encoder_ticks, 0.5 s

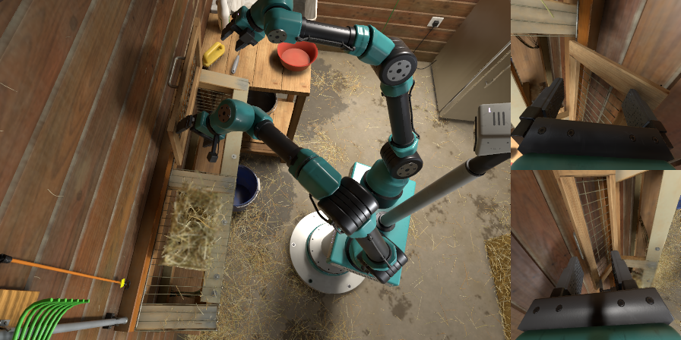R joints -23 27 59 -24 61 -82, 726 -177 1395, 64 16 -75, -73 -18 -66, 47. L joints -26 31 86 -62 49 -20, 748 106 1251, 68 17 -71, 69 17 70, 94. Camera 427 527 2135, 10 -39 -92, -94 -34 4
1781,2351,2725,1775,2737,1113,47,1752,2399,3025,1338,2602,1818,94

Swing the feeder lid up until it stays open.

1823,2273,2808,1798,2719,1072,94,1755,2404,2995,1357,2612,1784,94
